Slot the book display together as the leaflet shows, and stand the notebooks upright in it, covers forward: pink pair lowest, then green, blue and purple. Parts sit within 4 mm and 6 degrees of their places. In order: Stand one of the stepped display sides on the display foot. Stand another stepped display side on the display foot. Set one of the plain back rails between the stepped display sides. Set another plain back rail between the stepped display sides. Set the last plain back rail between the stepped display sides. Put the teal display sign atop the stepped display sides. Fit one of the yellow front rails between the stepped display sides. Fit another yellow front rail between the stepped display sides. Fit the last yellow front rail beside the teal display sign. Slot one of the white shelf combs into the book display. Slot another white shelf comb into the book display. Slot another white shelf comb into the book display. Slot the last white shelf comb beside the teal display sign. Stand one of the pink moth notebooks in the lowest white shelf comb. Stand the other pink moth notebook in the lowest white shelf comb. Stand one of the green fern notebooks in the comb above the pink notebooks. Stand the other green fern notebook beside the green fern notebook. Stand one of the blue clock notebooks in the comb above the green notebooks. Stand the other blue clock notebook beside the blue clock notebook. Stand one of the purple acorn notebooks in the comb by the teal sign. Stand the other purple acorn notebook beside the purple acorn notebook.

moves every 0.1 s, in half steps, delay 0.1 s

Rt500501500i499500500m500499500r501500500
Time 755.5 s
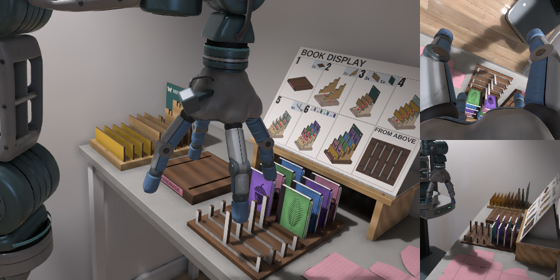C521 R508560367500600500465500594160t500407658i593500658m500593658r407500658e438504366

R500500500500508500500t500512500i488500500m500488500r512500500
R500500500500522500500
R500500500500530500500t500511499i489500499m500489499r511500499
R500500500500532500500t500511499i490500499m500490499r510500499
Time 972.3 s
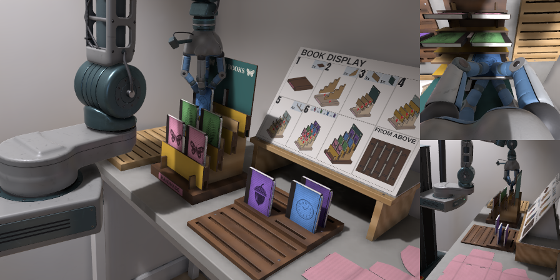C521 R500558498507600506509493599011t500484656i516500656m500515657r485500656e453482437

R500510500i484498491m502484491r514498492
Ri484498491m502484491r514498492
Ri484498491m502484491r514498492
R500500500i484498491m502484491r513498492
Ri484498491m502484491r513498493
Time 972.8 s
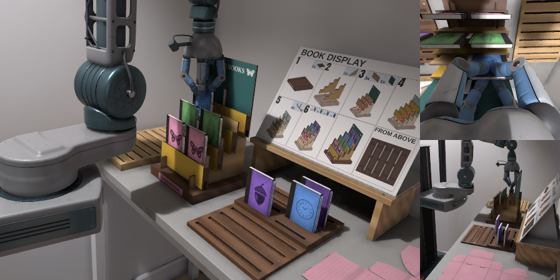C521 R500560498507600506509493599011t500484656i516500656m500515657r485500656e453482438

Ri483498491m502484491r513498493
Ri483498491m502484491r514498493
Ri483498491m502484491r514498493
Ri483498491m502484491r514498493
Rt500506497i491499495m501491495r508499496
Rt500501500i499500500m500499500r501500500
Rt500498500i502500500m500502500r498500500
Rt500496500i504500500m500504500r496500500
Rt500496499i504500499m500504499r496500499
Rt500497500
Rt500498500i502500500m500504500r498500500
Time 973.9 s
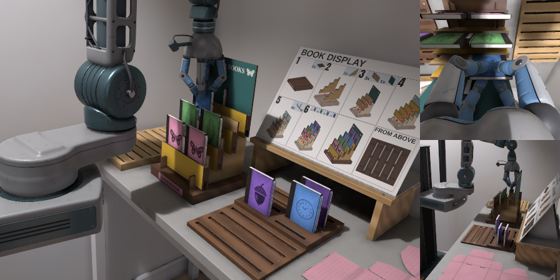C521 R500560498507600506509493599020t500480656i520500656m500519657r480500656e453482438

Rt500498501i502500501r498500501
R498494498t500497501i503500501m500503501r497500501
R494480495r497500501
R498470486r498500501
R507468471
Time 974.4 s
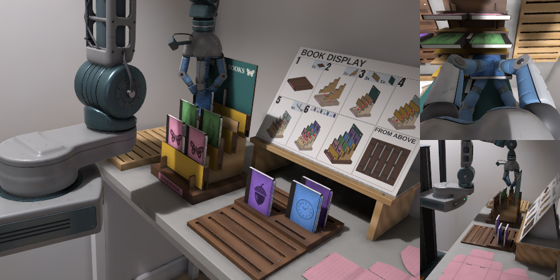C521 R500557498507600506509493599027t500477657i523500657m500523657r477500657e452482436

R524470448m500501500
R540474426
R552478411500500498500
R558484408
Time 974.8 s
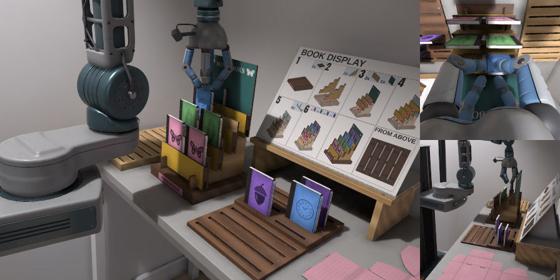C521 R504552488507600506509493599028t500476657i524500657m500524657r476500657e451482430

R560494408
R566508411
R571522417500498498500
R573536424
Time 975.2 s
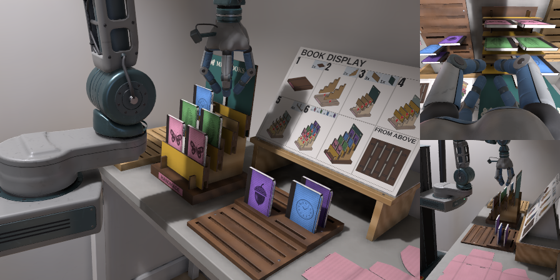C521 R517551468508599507509493599028t500476657i524500657m500524657r476500657e453482423

R572546429
R571556437500500498500
R573560442
R573562442
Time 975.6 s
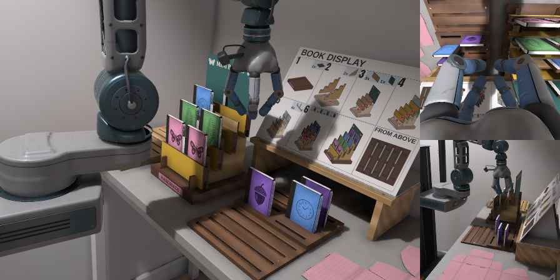C521 R533560453508599507508492599028t500476657i524500657m500524657r476500657e462482421

R573564442500500496500
R573564442
R571562443502500496500
R566562447
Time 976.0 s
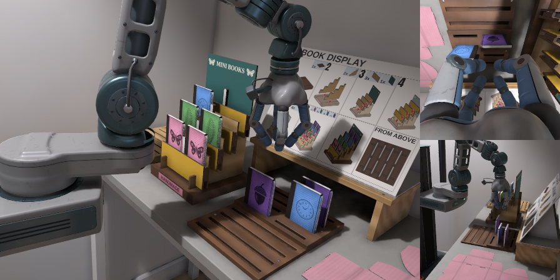C521 R548573441509599508507491599028t500476657i524500657m500524657r476500657e477483419

R560558452
R551552459
R537546472
R520540486
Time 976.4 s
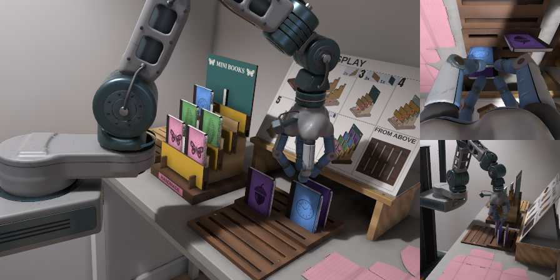C521 R561586431510599509507490599028t500476657i524500657m500524657r476500657e492487415

R508536497
R502534500500498498500
R500526500
R498514500
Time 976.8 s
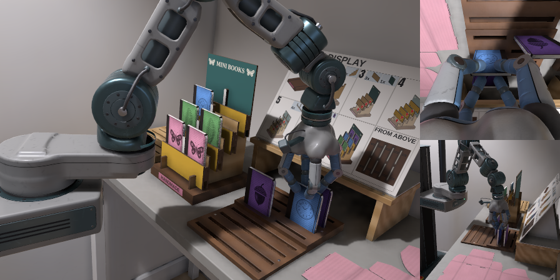C521 R564595429510599509506490599028t500476657i524500657m500524657r476500657e498490415

hold
hold
hold
Rt500504500i496500500m500496500r505500500
hold
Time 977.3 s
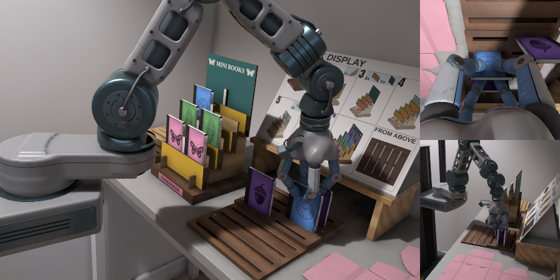C521 R564596429511599509506490599028t500476657i524500657m500524657r476500657e498490415

Rt500504500i496500500m500496500r505500500
Rt500504500i496500500m500496500r505500500
Rt500504500i496500500m500496500r505500500
Rt500504500i496500500m500496500r505500500
Rt500499500i500500501m500495500r499500500
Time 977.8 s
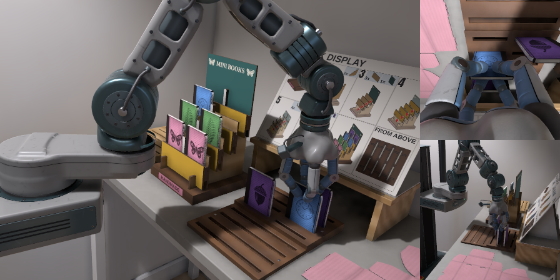C521 R564596429511599509506490599017t500482658i518500657m500518657r483500658e498490415

R500500502t500504498i494500497m500494497r507500496
Rt500508495i487500493m500488493r514500492
Rt500513493i482500489m500484490r519500489
R500492500t500511494i483500490r518500490
R500474500t500510495i484500491r517500491
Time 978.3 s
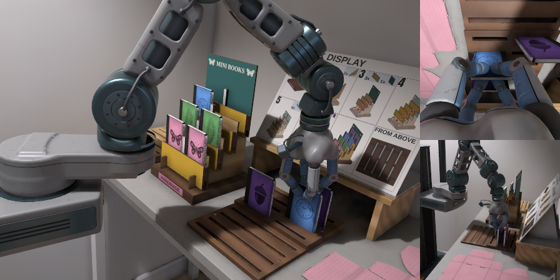C521 R564596429510599509506490599012t500484656i516500656m500515656r485500657e498490415

R498458502
R493454505
R485450512
R471436523
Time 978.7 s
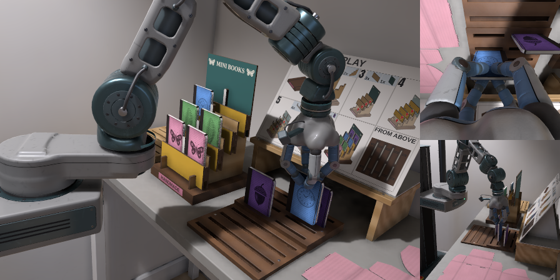C521 R562586430511599509506490599012t500484656i516500656m500515656r485500656e492487415

R458424532498502502500
R454418537
R451416539
R451416541498500502500
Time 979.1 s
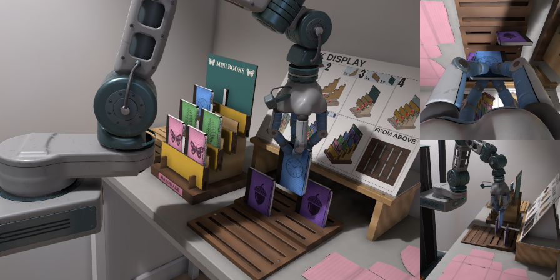C521 R554571436511599508507491599012t500484656i516500656m500515656r485500656e482484417

R447418540
R445422542
R443426546500500500500
R440432550
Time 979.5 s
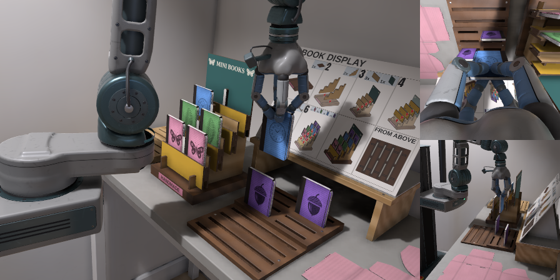C521 R543554445511599507507492599012t500484656i516500656m500515656r485500656e469482418

R437442559500500500500
R436456567
R436472573498500504500
R437488576498502504500
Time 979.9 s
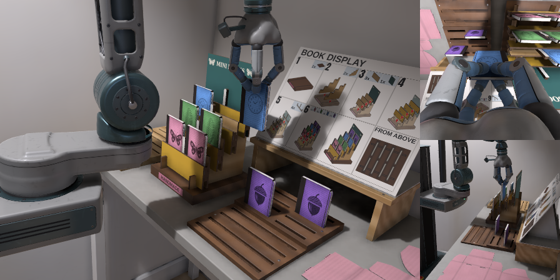C521 R529543457511599507508492599012t500484656i516500656m500515656r485500656e459482420

R446502574500502504500
R452510567500502504500i484499491r516499491
R464514556500500504500i484499491r516499491
R471518547500500504500i484499491r516499491
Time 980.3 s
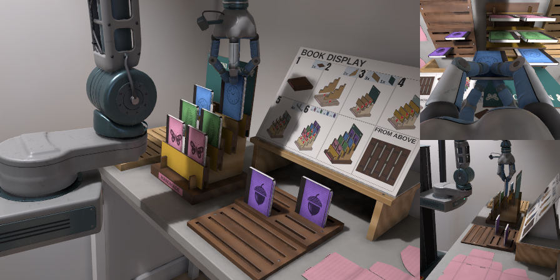C521 R518543472509599506509494599012t500484656i516500656m500515656r485500656e455482424

R482520532i484499491r516499491
R494522515i484499491r516499491
R501518506i484498491r516498491
Ri484498491r516498491
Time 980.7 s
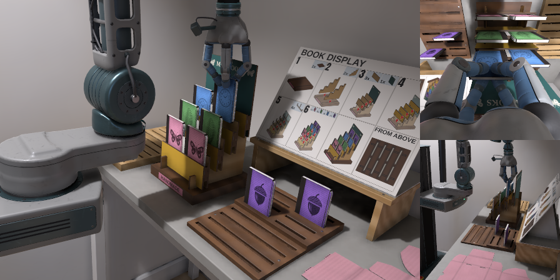C521 R515548478507600505510494599012t500484656i516500656m500515656r485500656e456482427

Ri484498491r516498491
Ri484498491r516498491
Ri484498491r516498491
R502502500i484498491r516498491
R502506502i484498491r516498491
R504508504i484498491r516498491
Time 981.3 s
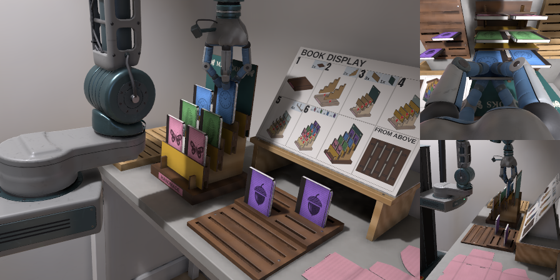C521 R515549478507600505509494599012t500484656i516500656m500515656r485500656e456482428

R504508504i484498491r516498491
R504510504i484498491r516498491
R502512502i484498491r516498491
R500512502i484498491r516498491
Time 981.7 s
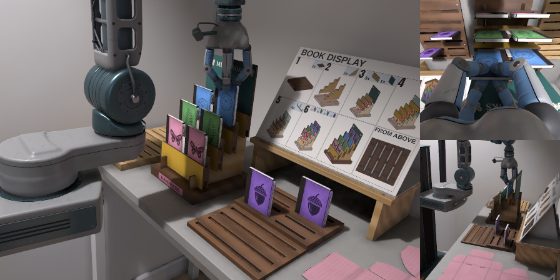C521 R516551479507600505509494599012t500484656i516500656m500515656r485500656e457482428

R498510500i484498491r516498491
R500510500i484498491r516498491
R500510500i484498491r516498491
R500512500i484498491r516498491
